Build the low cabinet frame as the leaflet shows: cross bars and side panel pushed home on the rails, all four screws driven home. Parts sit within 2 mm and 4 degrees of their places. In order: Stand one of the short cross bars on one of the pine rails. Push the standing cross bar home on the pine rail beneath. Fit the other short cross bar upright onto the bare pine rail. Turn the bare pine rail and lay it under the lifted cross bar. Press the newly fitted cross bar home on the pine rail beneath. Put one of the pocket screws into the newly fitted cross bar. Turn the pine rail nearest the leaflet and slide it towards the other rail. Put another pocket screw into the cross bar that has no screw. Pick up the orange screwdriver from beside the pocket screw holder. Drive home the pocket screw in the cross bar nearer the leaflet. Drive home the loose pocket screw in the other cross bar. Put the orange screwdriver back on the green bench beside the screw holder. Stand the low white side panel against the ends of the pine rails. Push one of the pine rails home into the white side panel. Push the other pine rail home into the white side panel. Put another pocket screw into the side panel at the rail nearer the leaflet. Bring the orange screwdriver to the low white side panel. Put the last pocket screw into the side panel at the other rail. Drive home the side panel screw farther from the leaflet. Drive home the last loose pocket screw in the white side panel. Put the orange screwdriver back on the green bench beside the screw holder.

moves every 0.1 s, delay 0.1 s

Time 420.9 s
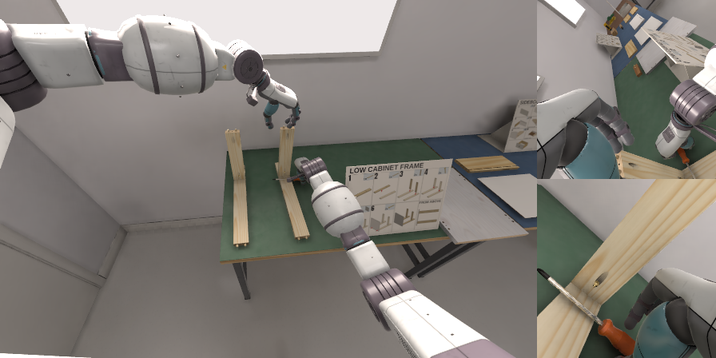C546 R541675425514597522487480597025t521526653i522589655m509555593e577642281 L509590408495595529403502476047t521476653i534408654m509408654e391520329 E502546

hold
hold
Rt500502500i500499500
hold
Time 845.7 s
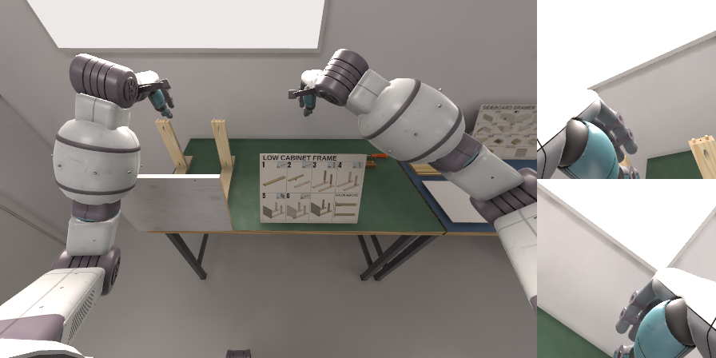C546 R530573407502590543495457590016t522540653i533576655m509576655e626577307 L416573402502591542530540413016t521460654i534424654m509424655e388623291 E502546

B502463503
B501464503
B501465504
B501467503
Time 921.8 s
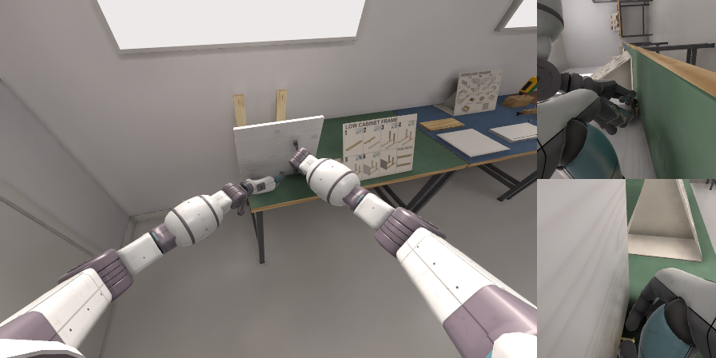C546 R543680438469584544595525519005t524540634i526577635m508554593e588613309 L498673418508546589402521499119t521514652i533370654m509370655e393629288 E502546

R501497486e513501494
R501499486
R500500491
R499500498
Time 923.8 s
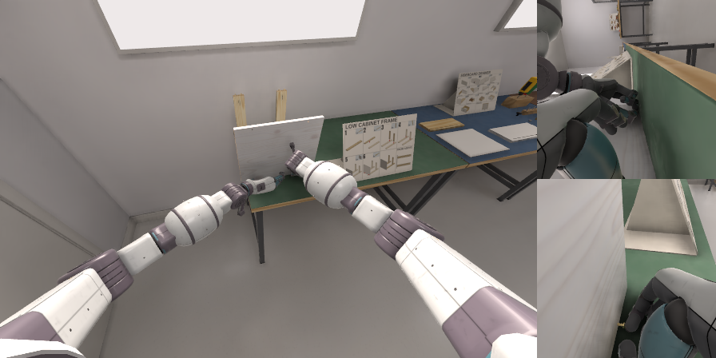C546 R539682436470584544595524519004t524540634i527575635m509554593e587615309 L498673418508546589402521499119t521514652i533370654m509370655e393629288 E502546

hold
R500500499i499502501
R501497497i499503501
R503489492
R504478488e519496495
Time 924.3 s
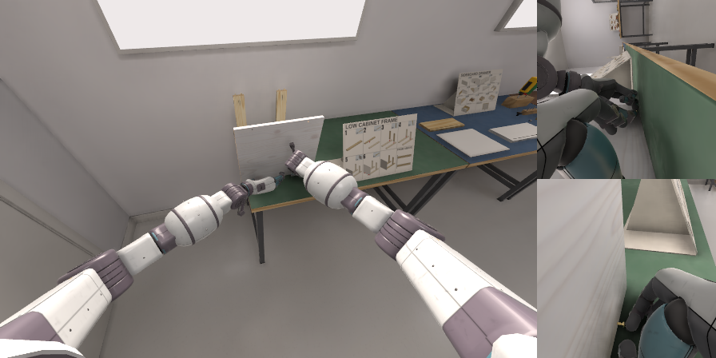C546 R539681435470585544595524519005t524540634i526577636m509554593e588615308 L498673418508546589402521499119t521514652i533370654m509370655e393629288 E502546

R507466486i500499500e525492495
R508463486i500498499e524491495
R507475491e516494497
R502490497
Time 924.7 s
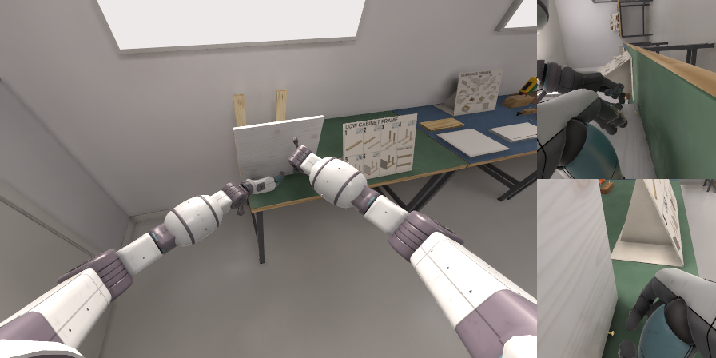C546 R542670430470584545595524519006t524540634i526577636m509554593e597613306 L498673418508546589402521499119t521514652i533370654m509370655e393629288 E502546

hold
R499500501
hold
hold
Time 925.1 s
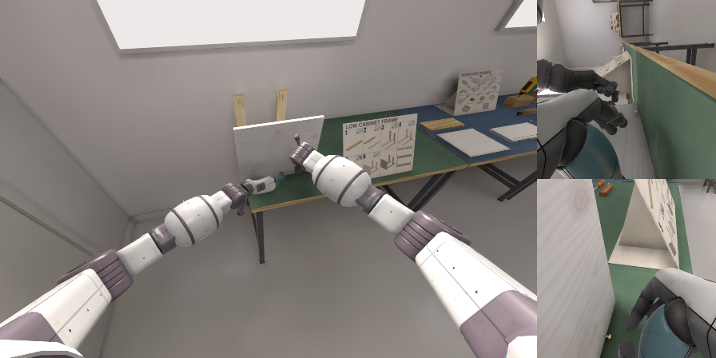C546 R542667429469584544595525519005t524540634i526576635m509554593e598612305 L498673417508546589402521499119t521514652i533370654m509370655e393629287 E502546

hold
R500501499
hold
hold
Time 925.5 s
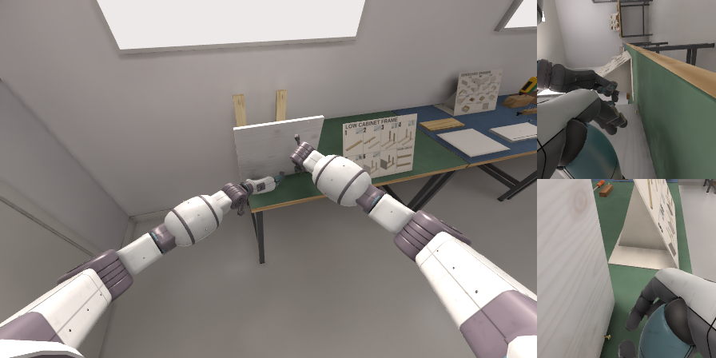C546 R542667429469584544595525519005t524540634i526576635m509554593e598612305 L498673418508546589402521499119t521514652i533370654m509370655e393629288 E502546

hold
R503491499498495498500t500502499i500499500 L499492496498500498500t500494501i500502500m500502499
R505482498495489496500i500498499m500500499 L498482493494501496500t500491502i500505501m500505500
R509469497493483495500t500501500i500499500m500501500 L497470490491501493500t500488501i500508501m500508500
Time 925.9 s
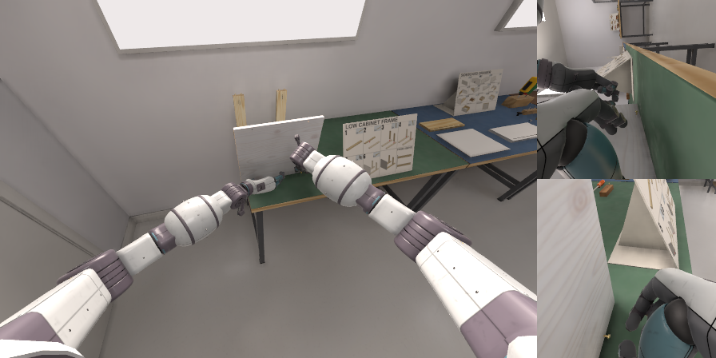C546 R542667428469585543595524521005t524540634i526576635m509554593e599612305 L498672417509546588402522498119t521513652i533371654m509370655e392629287 E502546

R510465495492478494500t500501500i500499500m500500499e525473504 L495465489488500491500t500489500i500509500m500510500
R510462495493475493500t500503499i500497499m500500497e529471503 L495464487486499491500t500489500i500510500m500511500
R510461496495474493500t500501500i500500501m500500501e528471501 L494460489486499491500t500490500i500510500m500511500
R509463495497474492500e527474499 L494460490486498491500t500490500i501510500m500511500
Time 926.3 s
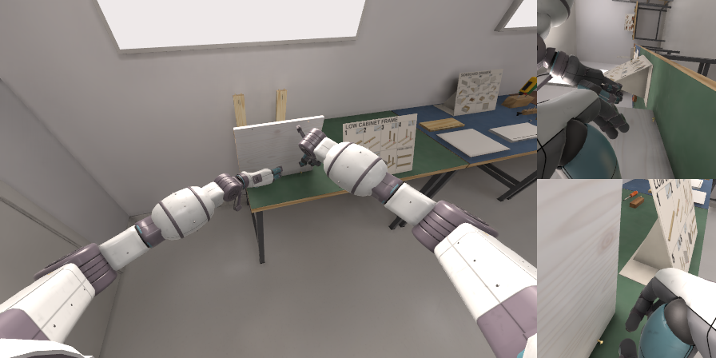C546 R546653426468591526588518544002t524542633i527575635m509554592e608602307 L497659413514558580405532494096t522498653i533382655m509381655e384622289 E502546

R509463496499474492500t500499501i500501501m500500502e526474497 L493460492486496491500t500489500i501511500m500511500
R507464496500474492500e524476496 L492461493486495492500t500489500i500511500m500511500
R507465496502474491500e523476495 L492459495486494492500t500490500i500511500m500511500
R506466496503475490500e522477495 L491459496487493493500t500492500i500511500m500512500
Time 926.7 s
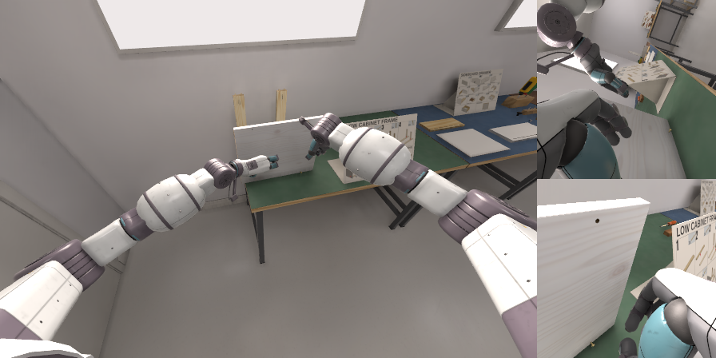C546 R549639423473595513568510572002t524542633i527575636m509554593e618592306 L494644408518570569410540482070t522486653i534395655m509395655e379618289 E502546

R506469496504476490500e520479494 L491461496487492493500t500499500i500501500m500502500
R504468497504476490500e519480494 L491461497488491494500t501489498i499506499m500506498
R504468497505476489500e518479494 L491459498489490494500t500501500i500502500m500502500
R504471496506477488500e517480494 L491461498489489495500i500501500m500501500
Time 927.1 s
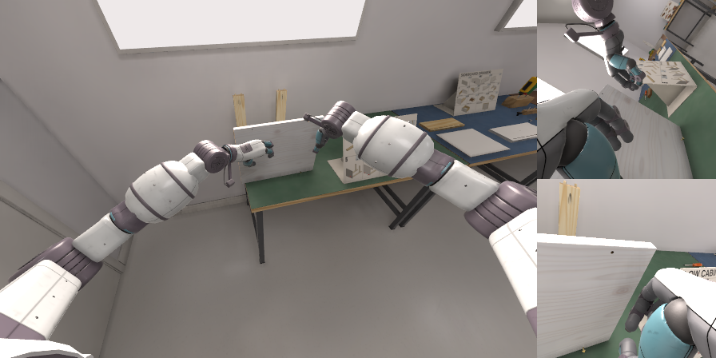C546 R552626422484598510540497591002t524542634i527575636m509554593e626583304 L490628406519580557417544466055t522479653i534403655m509403654e378617290 E502546

R503472496506478488500 L490461499490488495500t500493500i500505500m500505500
R503472496506478487500 L490460500491487496500t499500500i500501500m500501500
R503473496507478486500 L490461500491486496500t500494499i500503499m500503499
R503475496507479485500 L490462501492484496500t500504500i500499500m500498500
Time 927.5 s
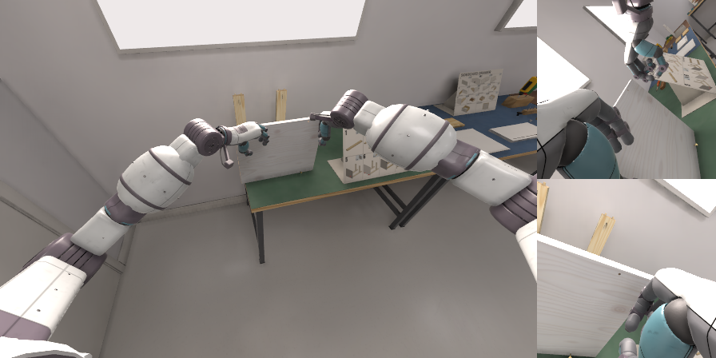C546 R554614420498599515508485599002t524542634i527575636m509554593e632575302 L486612405516586548428544447044t522473653i533408654m509408654e380616293 E502546

R502475496507480485500 L490462502494483496500t500503500i500499500
R502475496507481484500 L491464503495483496500
R502475496508481483500e511480495 L491466504496483496500
R501476496508482482500e510480495 L492469505498482496500
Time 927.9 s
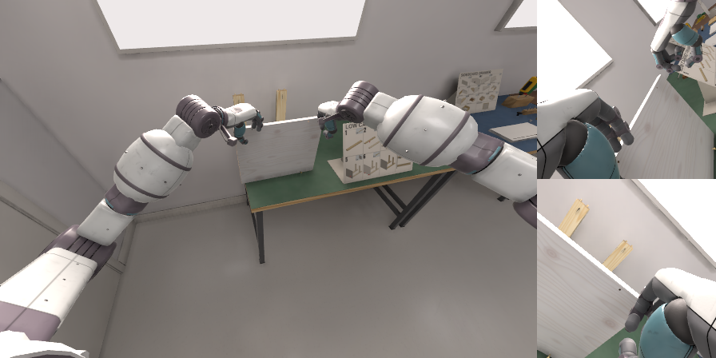C546 R555604419514595527476477594002t524542634i527575636m509554593e637568299 L482597406512590543445542428049t521477653i533407654m509407654e385614298 E502546

R501477495508483482500e509482495 L493472506499482496500
R501478495508484481500 L494474508500482496500
R502479495509485480500 L494477508500482496500
R501479495509486479500 L495480509501482496500
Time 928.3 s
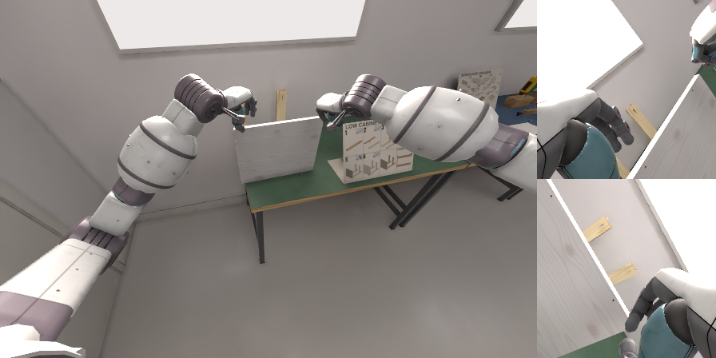C546 R557594418530585543448477582002t524542634i527575636m509554593e641561297 L479585408508590543467543416050t521477653i533407654m509407654e392614304 E502546

R501480495509487479500 L496481510502483496500
R501483495507490482500 L497486509503486497500
R501488496506494486500 L498491507503489498500
R500493498503497492500 L499496504502493499500
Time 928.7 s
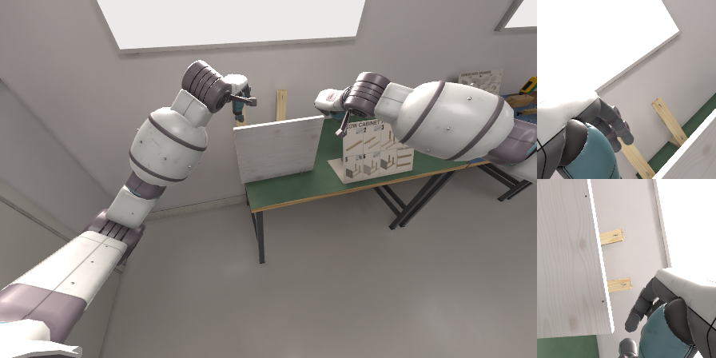C546 R558585416543569559429485569002t524542634i527575636m509554593e643556296 L476578412504589545490545412050t521477653i533407654m509407654e400613309 E502546

hold
R500499501500500500500 L501500501
hold
R500500500
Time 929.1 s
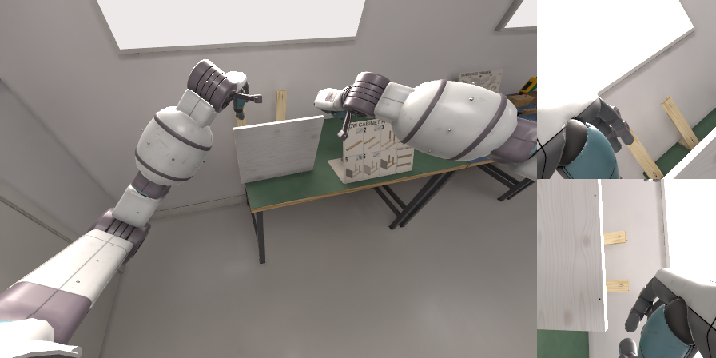C546 R558583416546564562426488567002t524542634i527575636m509554593e643556296 L476577413502588547496547412050t521477653i533407654m509407654e402614310 E502546

hold
B500499500
B501497500
B501495501
B502493501
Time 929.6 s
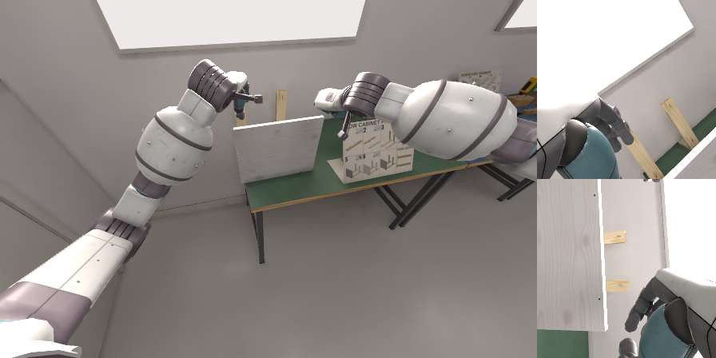C546 R558583416546564562426488567002t524542634i527575636m509554593e643556296 L476577413502588547496547412050t521477653i533407654m509407654e402614310 E502546

B502491501
B503489501
B503488501
B503487502
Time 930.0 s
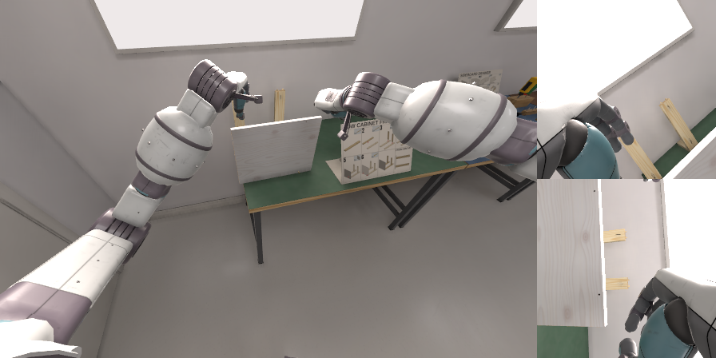C546 R558583416546564562426488567002t524542634i527575636m509554593e643556296 L476577413502588547496547412050t521477653i533407654m509407654e402614310 E502546

B504485502
B504483502
B505481502
B505480502
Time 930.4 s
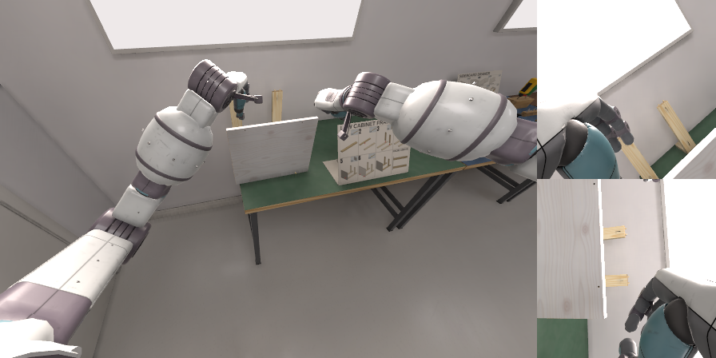C546 R558583416546564562426488567002t524542634i527575636m509554593e643556296 L476577413502588547496547412050t521477653i533407654m509407654e402614310 E502546

B505478503
B505477503
B506475503
B507474503
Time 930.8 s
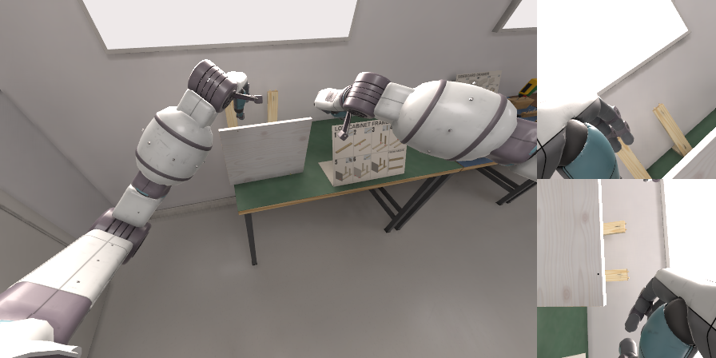C546 R558583416546564562426488567002t524542634i527575636m509554593e643556296 L476577413502588547496547412050t521477653i533407654m509407654e402614310 E502546

B507472503
B507471503
B508469503
B508468504
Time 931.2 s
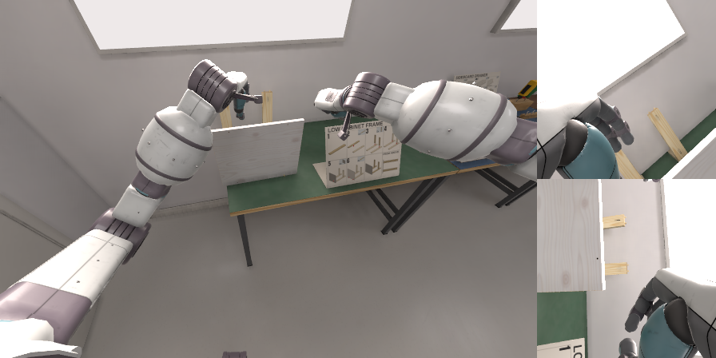C546 R558583416546564562426488567002t524542634i527575636m509554593e643556296 L476577413502588547496547412050t521477653i533407654m509407654e402614310 E502546

B508467504
B508466504
B509465504
B509464504
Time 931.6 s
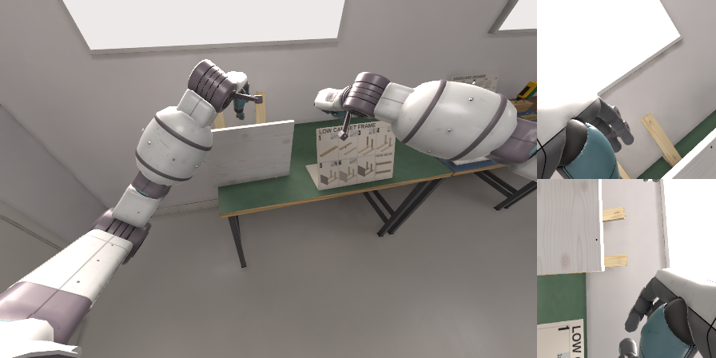C546 R558583416546564562426488567002t524542634i527575636m509554593e643556296 L476577413502588547496547412050t521477653i533407654m509407654e402614310 E502546

B509463504
B510462505
B510461505
B510460505
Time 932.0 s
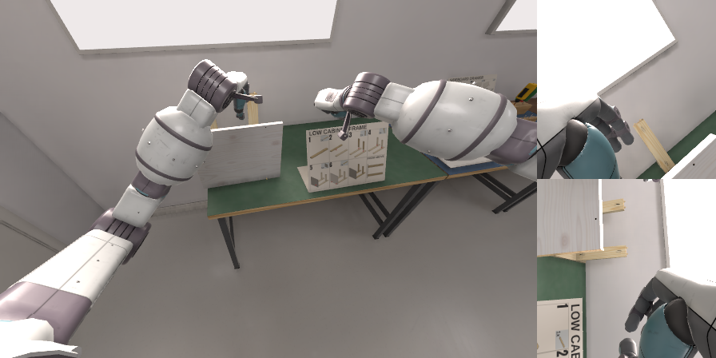C546 R558583416546564562426488567002t524542634i527575636m509554593e643556296 L476577413502588547496547412050t521477653i533407654m509407654e402614310 E502546

B510459504
B510458505
B510458505
L500500500 B511458505
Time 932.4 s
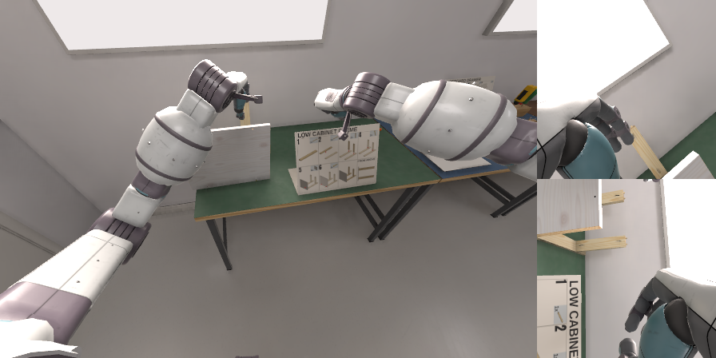C546 R558583416546564562426488567002t524542634i527575636m509554593e643556296 L476577413502588547496547412050t521477653i533407654m509407654e402614310 E502546

B511457505
B511456505
B511456505
B511456505
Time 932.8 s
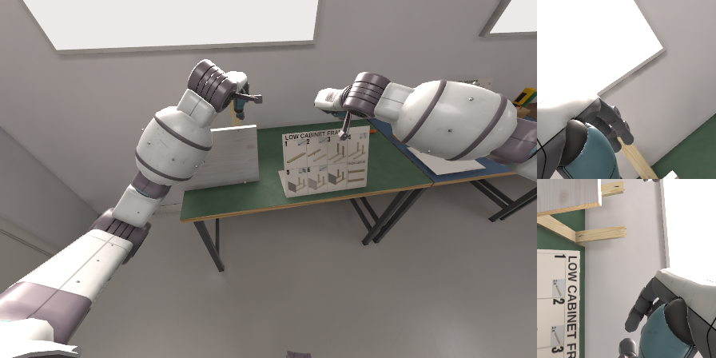C546 R558583416546564562426488567002t524542634i527575636m509554593e643556296 L476577413502588547496547412050t521477653i533407654m509407654e402614310 E502546

B511456505
B511456505
B511455505
B511455505
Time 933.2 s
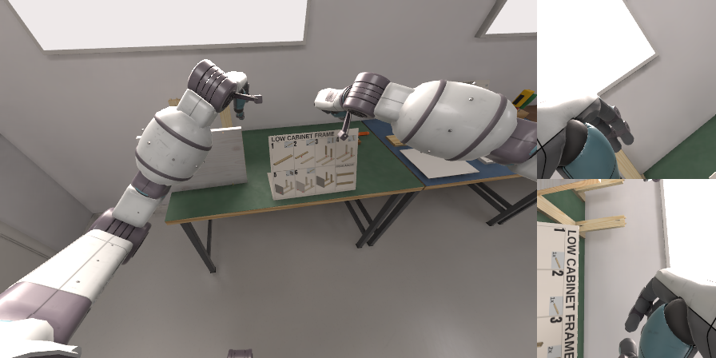C546 R558583416546564562426488567002t524542634i527575636m509554593e643556296 L476577413502588547495547412050t521477653i533407654m509407654e402614310 E502546

B511455506
B511456505
B511456505
B511456505
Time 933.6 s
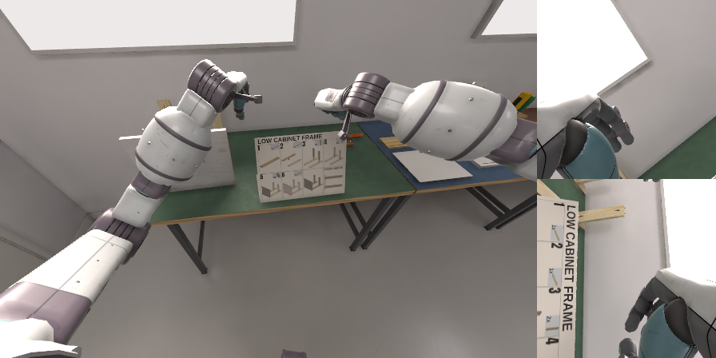C546 R558583416546564562426488567002t524542634i527575636m509554593e643556296 L476577413502588547495547412050t521477653i533407654m509407654e402614310 E502546

B511457506
B511457505
B511458505
B511458505
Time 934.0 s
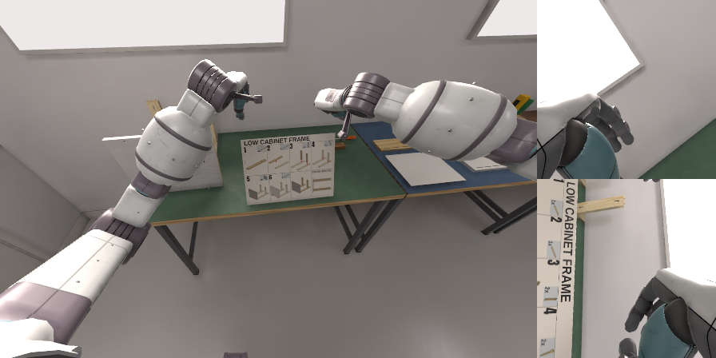C546 R558583416546564562426488567002t524542634i527575636m509554593e643556296 L476577413502588547495547412050t521477653i533407654m509407654e402614310 E502546

B510459505
B510459504
B510460504
B510461505
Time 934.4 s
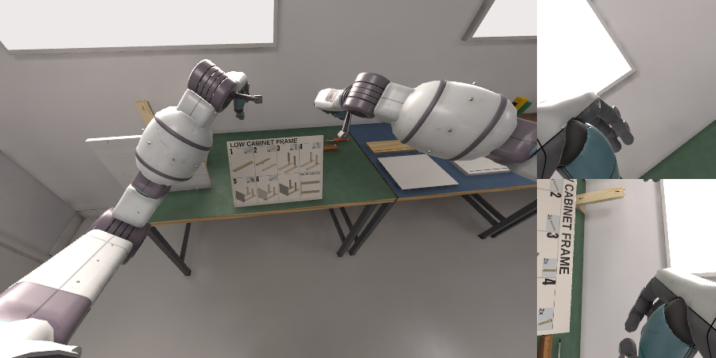C546 R558583416546564562426488567002t524542634i527575636m509554593e643556296 L476577413502588547495547412050t521477653i533407654m509407654e402614310 E502546

B509462505
B509462504
B509463504
B509465504
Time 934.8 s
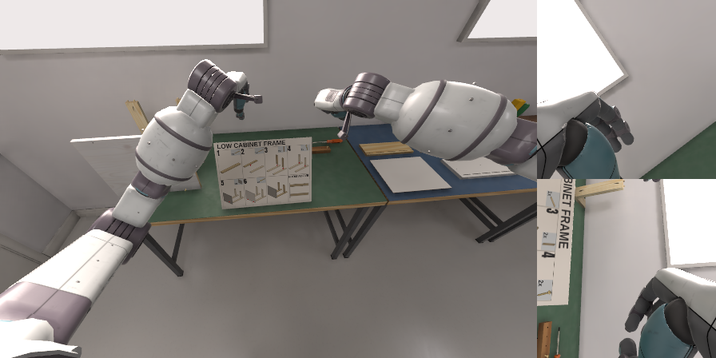C546 R558583416546564562426488567002t524542634i527575636m509554593e643556296 L476577413502588547495547412050t521477653i533407654m509407654e402614310 E502546

B508466504
B508467504
B508468504
B508470504
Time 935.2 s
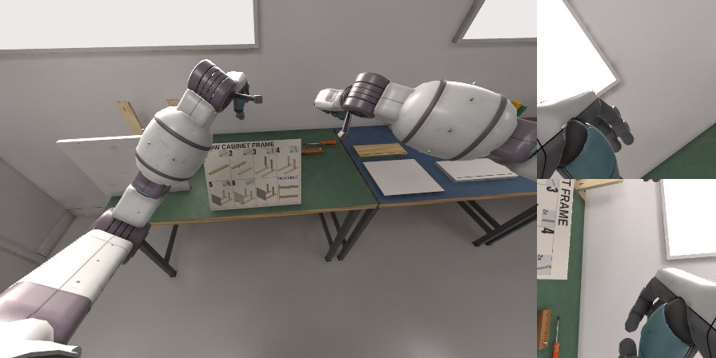C546 R558583416546564562426488567002t524542634i527575636m509554593e643556296 L476577413502588547495547412050t521477653i533407654m509407654e402614310 E502546

B507471503
B507472503
B507474503
B506475503
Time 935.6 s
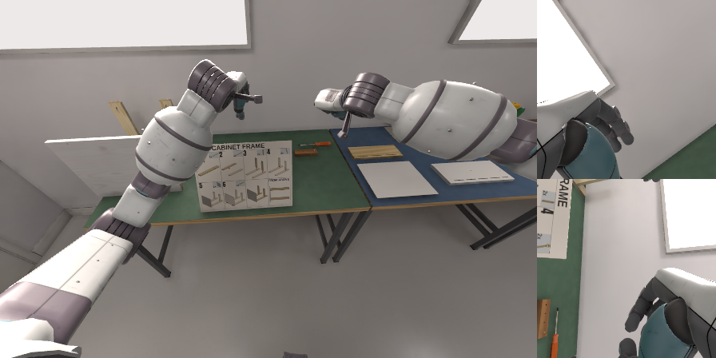C546 R558583416546564562426488567002t524542634i527575636m509554593e643556296 L476577413502588547495547412050t521477653i533407654m509407654e402614310 E502546

B505477503
B505478502
B505480502
B505481502
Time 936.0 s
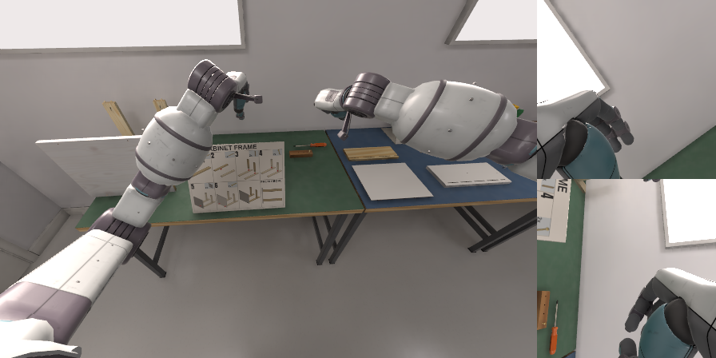C546 R558583416546564562426488567002t524542634i527575636m509554593e643556296 L476577413502588547495547412050t521477653i533407654m509407654e402614310 E502546

B504483502
B504485502
B504486502
B503488502
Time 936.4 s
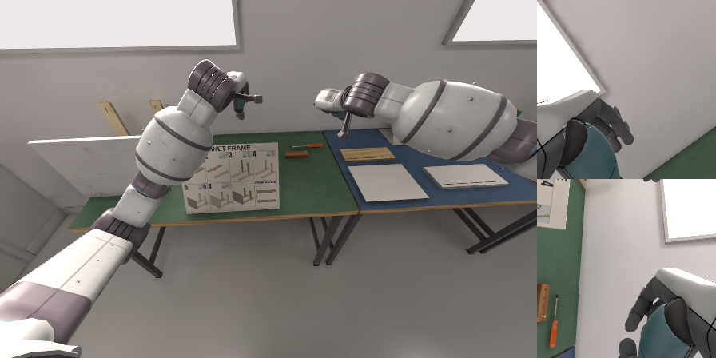C546 R558583416546564562426488567002t524542634i527575636m509554593e643556295 L476577413502588547495547412050t521477653i533407654m509407654e402614310 E502546

B502490501
B502492501
B502493501
B501495501
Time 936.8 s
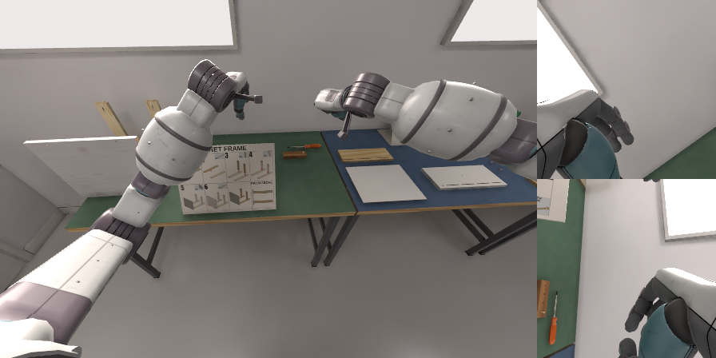C546 R558583416546564562426488567002t524542634i527575636m509554593e643556296 L476577413502588547495547412050t521477653i533407654m509407654e402614310 E502546

B501497500
hold
B501498500
B502496501
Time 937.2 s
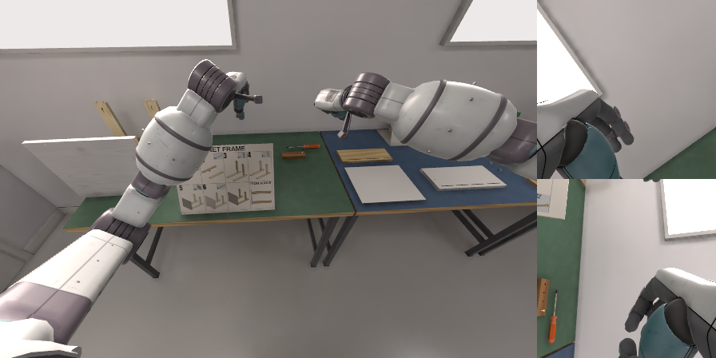C546 R558583416546564562426488567002t524542634i527575636m509554593e643556296 L476577413502588547495547412050t521477653i533407654m509407654e402614310 E502546

B503492501
B505489501
B507485502
B509482502
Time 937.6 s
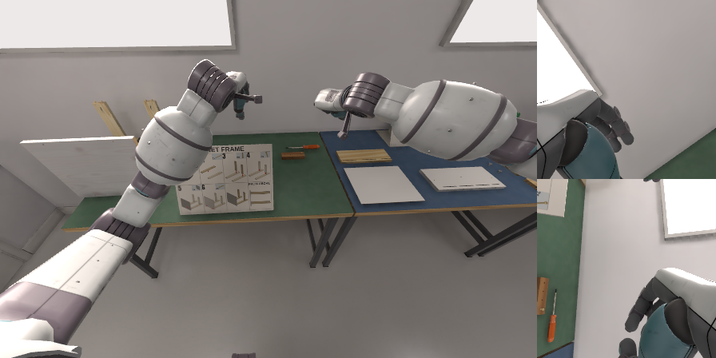C546 R558583416546564562426488567002t524542634i527575636m509554593e644556296 L476577413502588547496547412050t521477653i533407654m509407654e403614310 E502546

B510479503
B511477503
B512474504
B513471504
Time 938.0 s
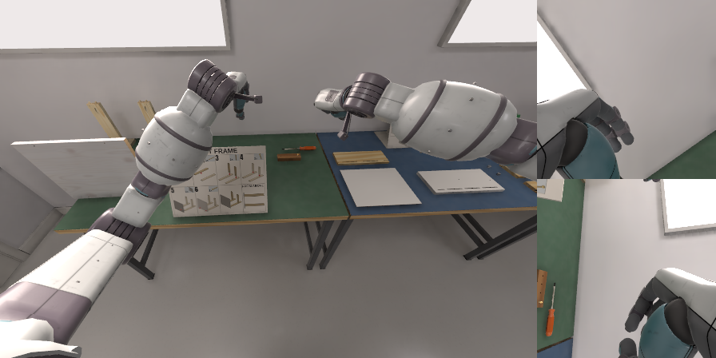C546 R558583416546564562426488567002t524542634i527575636m509554593e643556296 L476577413502588547496547412050t521477653i533407654m509407654e402614310 E502546

B515468504
B516466504
B517464505
B518463505
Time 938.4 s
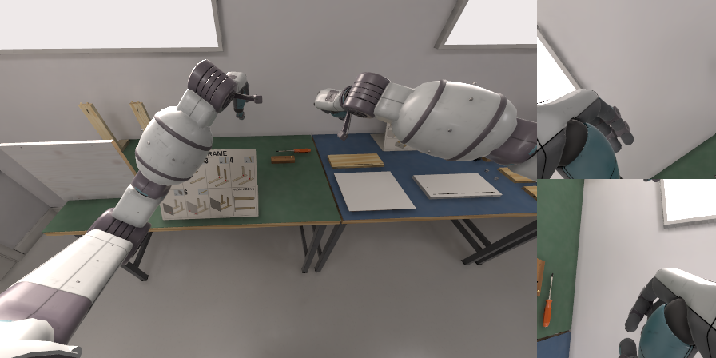C546 R558583416546564562426488567002t524542634i527575636m509554593e643556296 L476577413502588547496547412050t521477653i533407654m509407654e402614310 E502546

B519461505
B519460505
B519459506
B520458506
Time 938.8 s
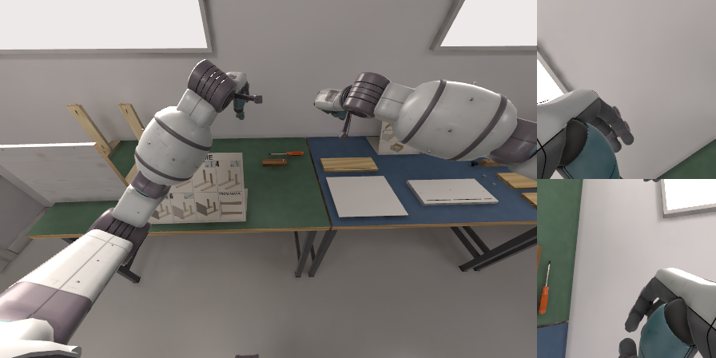C546 R558583416546564562426488567002t524542634i527575636m509554593e643556296 L476577413502588547496547412050t521477653i533407654m509407654e402614310 E502546

B520458506
B520458506
B520458506
B520458505
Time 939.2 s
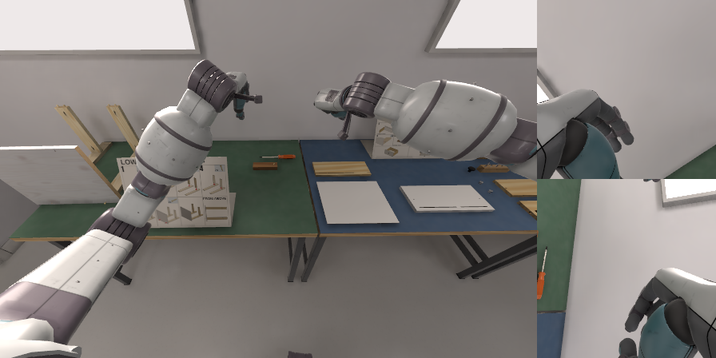C546 R558583416546564562426488567002t524542634i527575636m509554593e643556296 L476577413502588547495547412050t521477653i533407654m509407654e402614310 E502546

B520458505
B519459505
B519460506
B518462505
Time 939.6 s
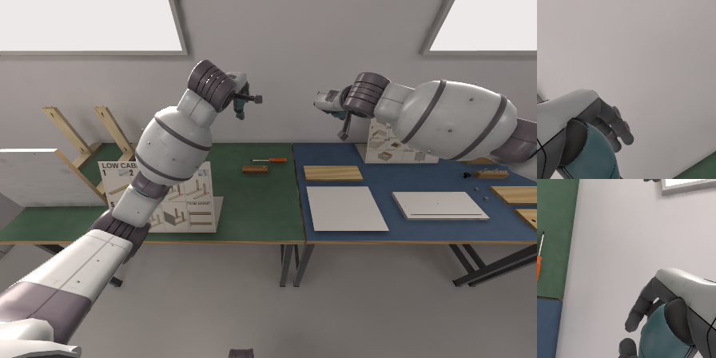C546 R558583416546564562426488567002t524542634i527575636m509554593e643556296 L476577413502588547495547412050t521477653i533407654m509407654e402614310 E502546

B517464505
B516466504
B515468504
B514471504
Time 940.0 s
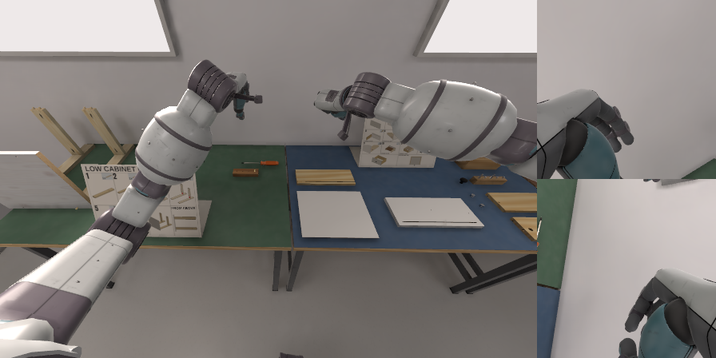C546 R558583416546564562426488567002t524542634i527575636m509554593e643556296 L476577413502588547495547412050t521477653i533407654m509407654e402614310 E502546

B513473504
B512476504
B510478503
B509482502
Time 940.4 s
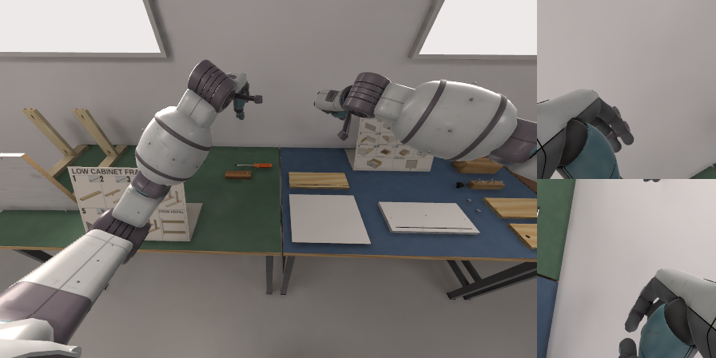C546 R558583416546564562426488567002t524542634i527575636m509554593e643556296 L476577413502588547495547412050t521477653i533407654m509407654e402614310 E502546

B507485502
B506488502
B504491501
B502495500
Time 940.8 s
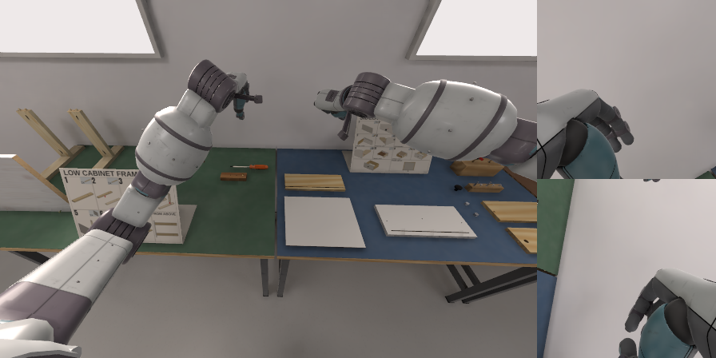C546 R558583416546564562426488567002t524542634i527575636m509554593e643556295 L476577413502588547495547412050t521477653i533407654m509407654e402614310 E502546

hold
hold
L499511504
L501524511500500499500
